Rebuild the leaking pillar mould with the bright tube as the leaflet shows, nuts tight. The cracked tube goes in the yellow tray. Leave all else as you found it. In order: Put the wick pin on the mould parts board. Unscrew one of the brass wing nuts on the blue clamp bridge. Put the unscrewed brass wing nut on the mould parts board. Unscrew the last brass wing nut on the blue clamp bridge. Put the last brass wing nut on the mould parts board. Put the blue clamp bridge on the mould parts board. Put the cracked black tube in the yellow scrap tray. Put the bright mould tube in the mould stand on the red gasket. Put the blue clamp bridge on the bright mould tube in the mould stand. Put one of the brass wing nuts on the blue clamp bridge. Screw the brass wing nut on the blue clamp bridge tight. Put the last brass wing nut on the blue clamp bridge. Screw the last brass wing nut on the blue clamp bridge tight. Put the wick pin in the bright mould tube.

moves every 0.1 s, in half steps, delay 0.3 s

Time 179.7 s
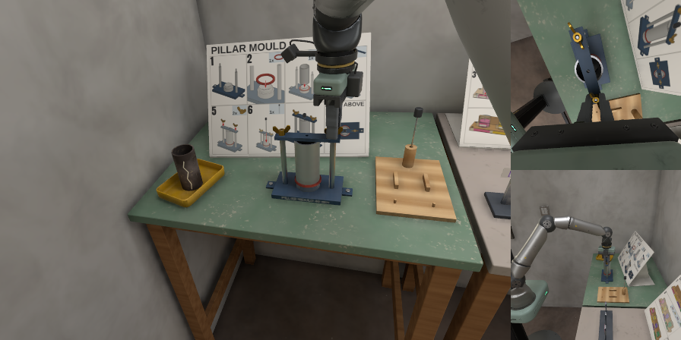C535 R529577389500600500547500588012e530494302

R500500500500496500500
R500500500500488500500
hold
hold
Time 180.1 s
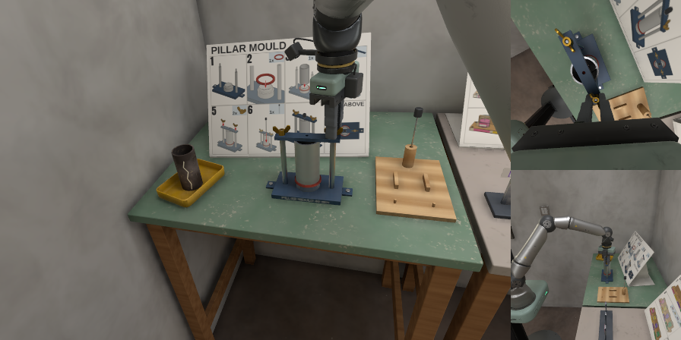C535 R529577389500600499558500581012e530494302

hold
R500500500500500500514
hold
hold
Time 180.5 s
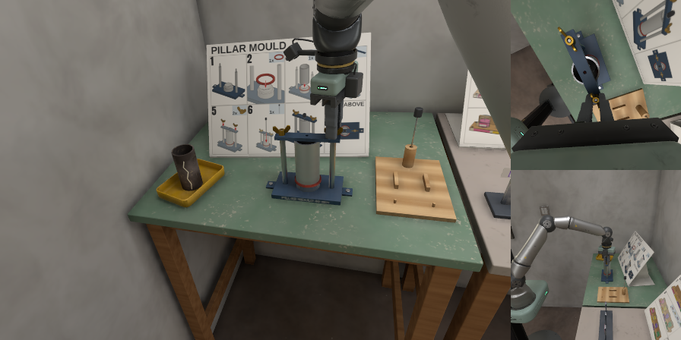C535 R529577389500600500554500584012e530494302

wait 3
R500486500
R501472501
R508456500503502500500
R521450500508508503503
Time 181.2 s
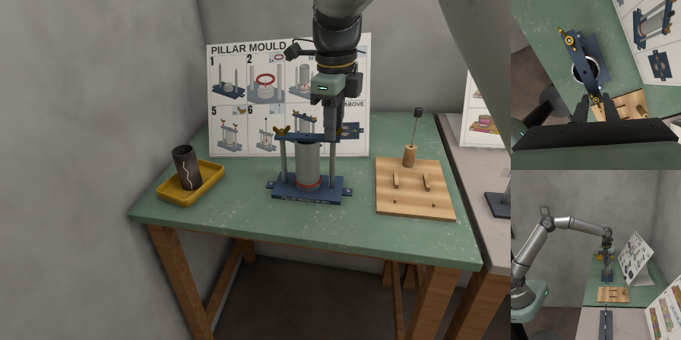C535 R529577389500600500554500584026e530494302

R550454498524522508500
R578464502538536515504
R593476502544542519500
R597488506546542523503
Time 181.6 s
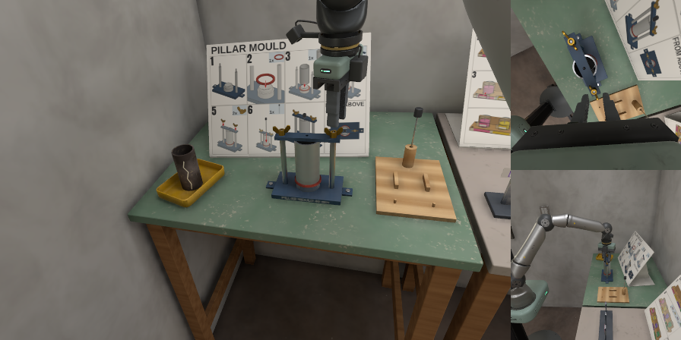C535 R531568389499600502556498583029e532491299

R599496508545542529500
R599502510545540532500
R589508514540536532500
R577512516535530530500
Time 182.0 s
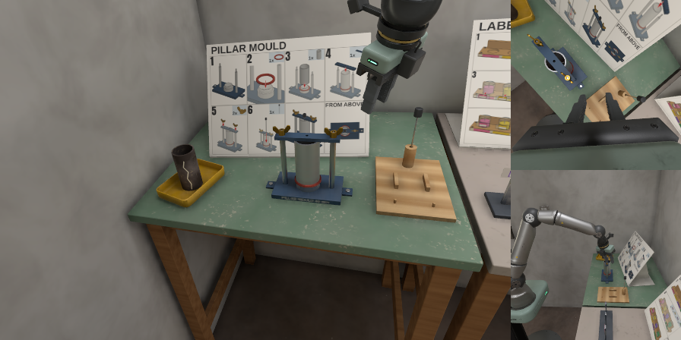C535 R550563390491593535579485559036e542480284

R566518522530524527500
R551526527522516521500
R528528531514508512500
R510522526507504505500
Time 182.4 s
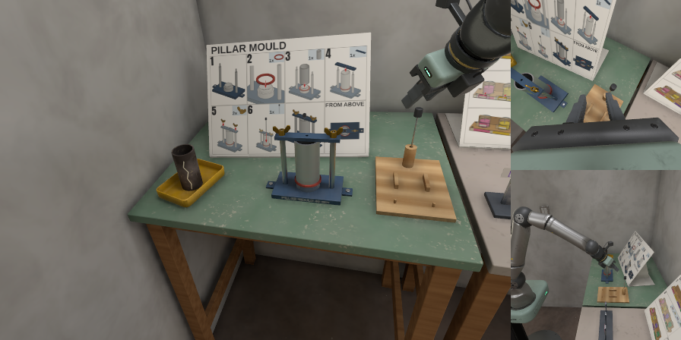C535 R570564393484575564595493531036e554477279

R499512517
hold
R499500501
hold
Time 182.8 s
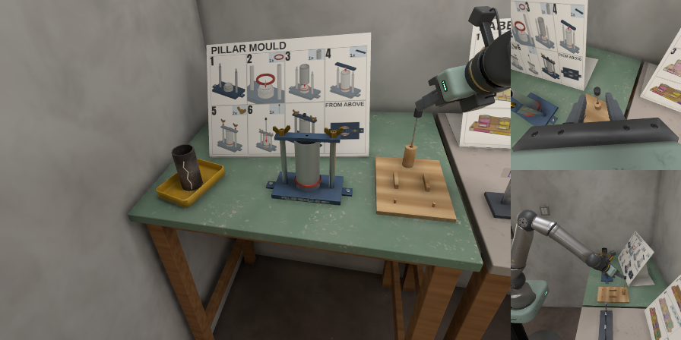C535 R577570398483565574597500523036e560480285

hold
R497508511500500503500
R495516524
R493522528
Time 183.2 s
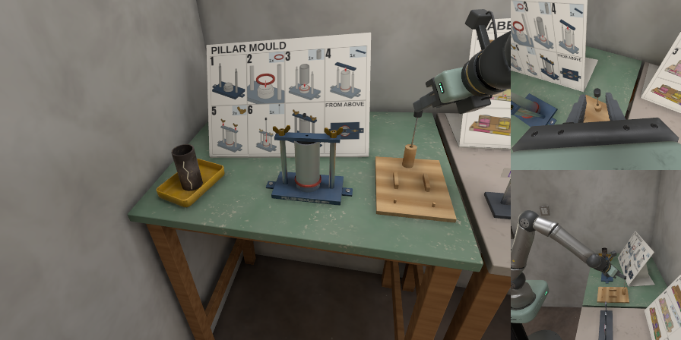C535 R577570399483565574597499523036e560481286

R493520525
R496518520
R497514514
R498506507
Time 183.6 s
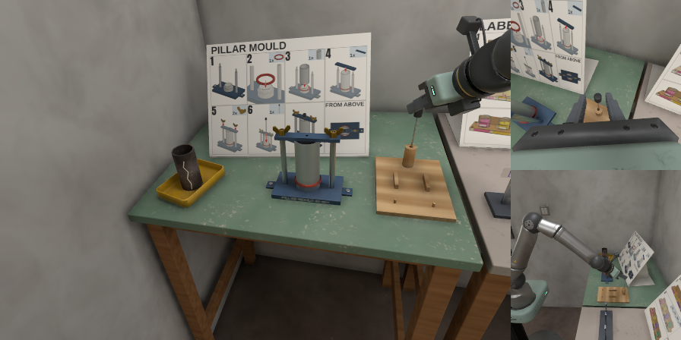C535 R576574404482565574597501523036e561483290

hold
hold
R499500499500500500464
hold
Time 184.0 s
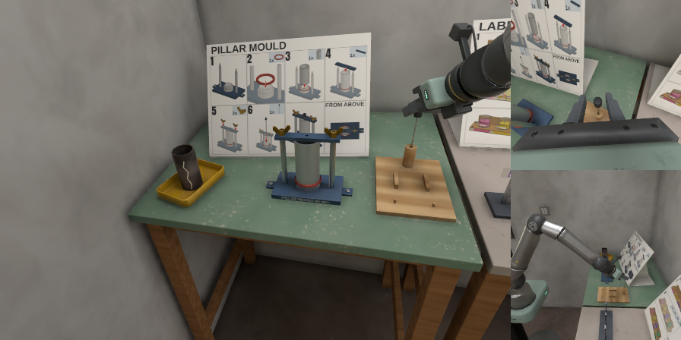C535 R575576407482565574597501523036e561485294

R500500500
hold
hold
hold
